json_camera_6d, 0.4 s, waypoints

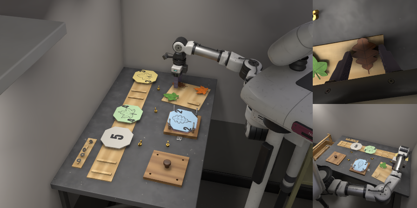R 115 -114 1766, -2 80 60, 36 -55 75, 54. Base. Camera 987, 1 -80 -60
{"arm": {"position": [0.115, -0.114, 1.766], "rotation": [-0.933, -0.226, 0.281, 0.360, -0.552, 0.752], "gripper": 0.054}, "base": [0.000, 0.000, 0.000]}

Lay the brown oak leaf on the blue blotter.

{"arm": {"position": [0.116, -0.141, 1.742], "rotation": [-0.933, -0.226, 0.281, 0.360, -0.552, 0.752], "gripper": 0.054}, "base": [0.000, 0.000, 0.000]}
